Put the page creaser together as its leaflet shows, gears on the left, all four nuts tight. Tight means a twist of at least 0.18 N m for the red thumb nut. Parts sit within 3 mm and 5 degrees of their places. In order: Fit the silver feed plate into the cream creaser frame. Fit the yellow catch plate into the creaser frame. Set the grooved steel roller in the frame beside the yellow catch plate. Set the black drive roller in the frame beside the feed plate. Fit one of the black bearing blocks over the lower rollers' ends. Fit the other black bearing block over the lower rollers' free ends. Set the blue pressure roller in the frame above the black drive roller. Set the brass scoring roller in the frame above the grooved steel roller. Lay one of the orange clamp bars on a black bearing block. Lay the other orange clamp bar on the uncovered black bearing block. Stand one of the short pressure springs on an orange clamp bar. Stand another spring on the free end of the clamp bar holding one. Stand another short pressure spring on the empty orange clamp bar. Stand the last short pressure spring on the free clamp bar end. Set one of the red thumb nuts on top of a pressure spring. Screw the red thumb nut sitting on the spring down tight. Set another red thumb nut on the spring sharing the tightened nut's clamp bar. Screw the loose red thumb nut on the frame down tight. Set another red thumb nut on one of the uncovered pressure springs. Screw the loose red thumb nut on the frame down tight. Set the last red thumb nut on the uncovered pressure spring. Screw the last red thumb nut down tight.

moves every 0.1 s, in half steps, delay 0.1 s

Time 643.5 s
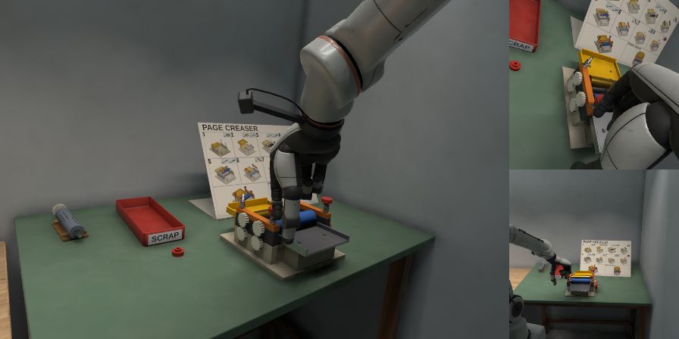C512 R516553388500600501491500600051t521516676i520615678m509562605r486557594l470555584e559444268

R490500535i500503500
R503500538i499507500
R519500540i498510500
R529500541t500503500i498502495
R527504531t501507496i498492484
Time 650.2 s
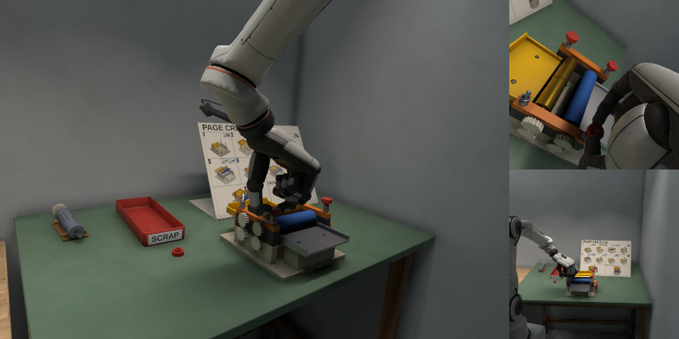C512 R516557406500600501584499554006t524548654i525586655m509564589r486560580l469559572e540448304

R501498498498536499500
R500498497499536502500
R500496497499538502500i503483492r499501499
R500498497500536500500t503516493i503484493
R500498497500536500500t503517492i503483492
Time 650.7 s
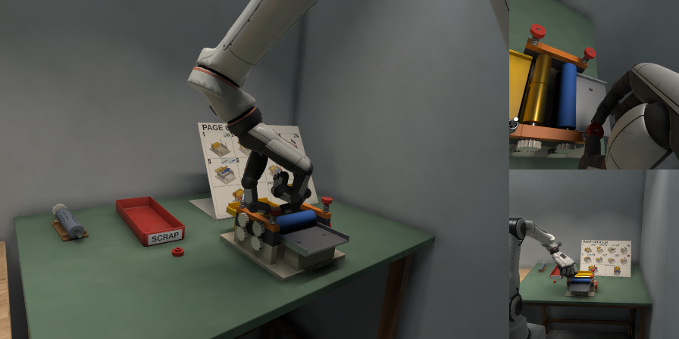C512 R516557406500600500597500524006t524547654i525586655m509564589r486560580l469559572e534452312

R501498496500538500500t504517492
R500498497500538500500
R500498497499538502500
R500498497499536502500
R500498497500536500500
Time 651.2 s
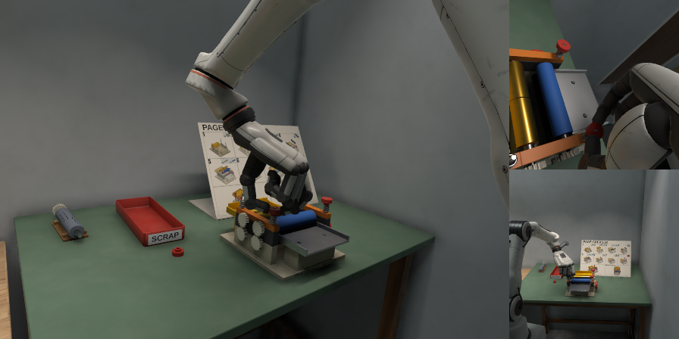C512 R516557406501600500599500484006t524547654i525586656m509564589r485561580l469559572e530457321

R500498497500538500500
R500498497499538502500
R498498499500538503500
R500498500502538501500
R500498497500536500500
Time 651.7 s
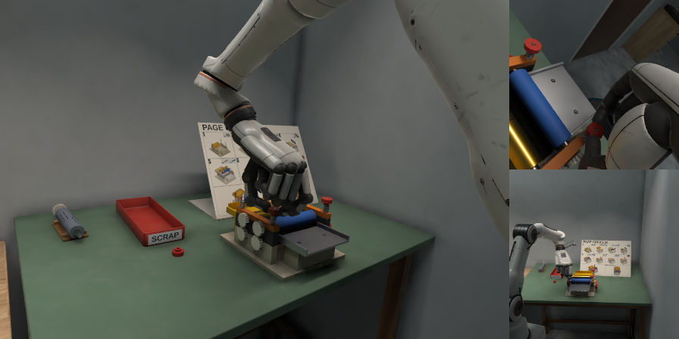C512 R516557406500600500587500451006t523548654i525586656m509564589r485561580l469559572e529462329

R500498497500538500500
R500498497499536502500
R500498497499526502500
R500496497502516501500
R500498497502512501500
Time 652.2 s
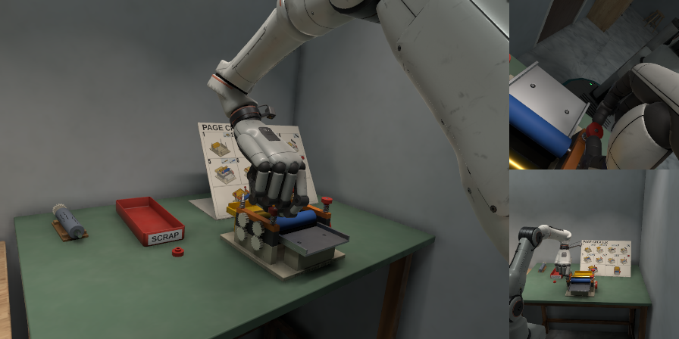C512 R516558406501600500567499426006t522547654i525586656m509564589r485561580l469559572e530467335

R500498497500512500500
R498496499500514500500
R501498498500496500500
Rt507518491
hold
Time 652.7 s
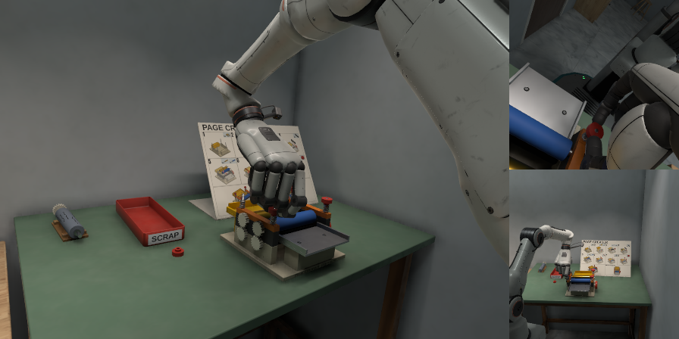C512 R516558406501600500562499422006t522547654i525586655m509564589r485561580l469559572e530468336

hold
hold
R501498498502516501500
R501498498502528501500
R501498498500522500500
hold
